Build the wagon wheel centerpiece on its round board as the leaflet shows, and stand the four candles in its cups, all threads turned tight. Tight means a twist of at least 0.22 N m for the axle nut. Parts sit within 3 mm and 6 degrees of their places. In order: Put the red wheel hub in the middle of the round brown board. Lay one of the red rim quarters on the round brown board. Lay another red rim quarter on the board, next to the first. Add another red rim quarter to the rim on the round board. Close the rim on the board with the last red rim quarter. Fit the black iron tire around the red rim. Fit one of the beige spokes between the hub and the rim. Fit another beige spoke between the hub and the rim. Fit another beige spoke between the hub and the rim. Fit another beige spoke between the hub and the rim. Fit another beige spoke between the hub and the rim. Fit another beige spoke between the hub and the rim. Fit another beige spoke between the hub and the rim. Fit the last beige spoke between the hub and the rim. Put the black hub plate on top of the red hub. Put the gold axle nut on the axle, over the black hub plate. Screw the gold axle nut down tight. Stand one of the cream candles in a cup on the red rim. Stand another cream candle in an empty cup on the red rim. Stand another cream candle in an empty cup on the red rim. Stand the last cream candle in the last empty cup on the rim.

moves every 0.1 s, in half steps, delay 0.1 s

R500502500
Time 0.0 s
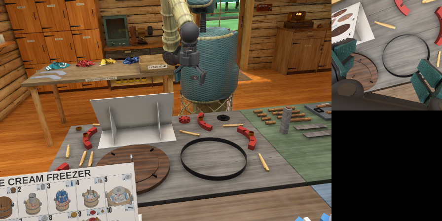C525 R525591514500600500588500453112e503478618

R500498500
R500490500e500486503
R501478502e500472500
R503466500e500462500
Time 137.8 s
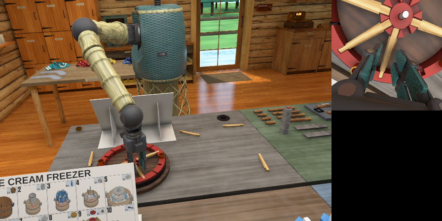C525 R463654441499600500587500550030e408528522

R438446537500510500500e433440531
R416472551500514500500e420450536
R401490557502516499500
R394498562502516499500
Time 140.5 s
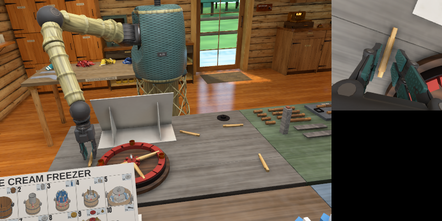C525 R400663477500600500599500515030e362515545

R501510502
R500510500
R500510500
R502510499
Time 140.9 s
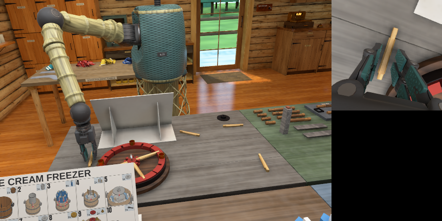C525 R400665477500600500599500515030e362516544

R502510499
R500510500
R500512500
R500510500
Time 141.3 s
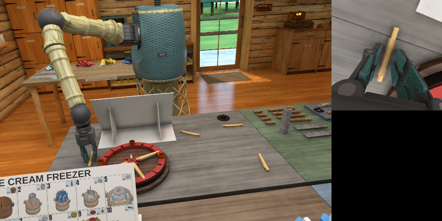C525 R400667477500600500599500515030e363517543

hold
hold
R501500502500500500480
hold
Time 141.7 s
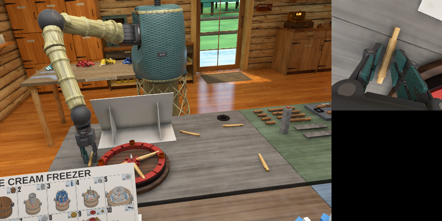C525 R400669477500600500599500515030e363518543

R503498500
hold
R500498500
R500494500500500500495
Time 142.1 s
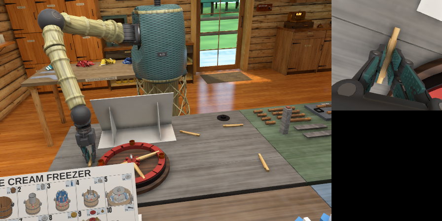C525 R400668477500600500599500516015e363518543

R503478500500500500504e489482513
R507456500500498500500e486474518
R522430499500492500500
R542416500497484500500
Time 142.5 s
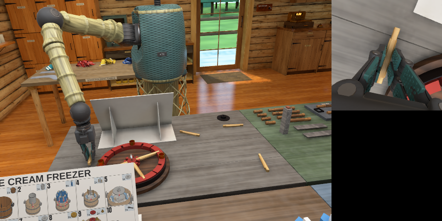C525 R401663477500600500599500516015e361515545

R574424496497478500500e520448508
R601446496497476500500e539464489
R620472495497474500500e557476473
R624494497497476500500e566490465
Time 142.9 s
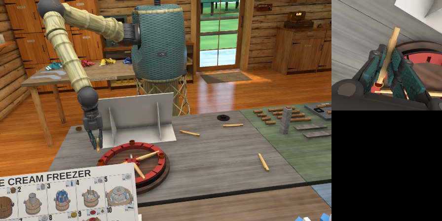C525 R416647476500600497595500531015e366504546

R616510497496478498500
R596518497498480497500
R566530499498488497500
R533538498499496498500
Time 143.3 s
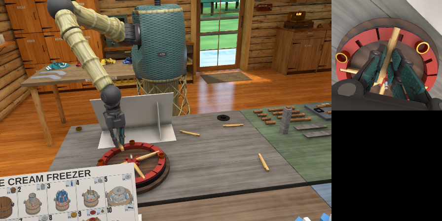C525 R438647476501600496589501545015e381504537

R512532499e509520489
R504518499
hold
R501502502
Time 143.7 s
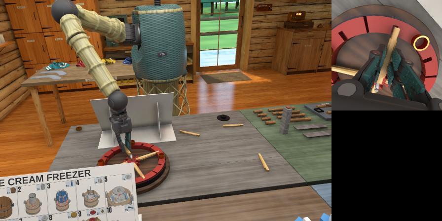C525 R445654475502600495588500548015e385508534

hold
hold
hold
hold
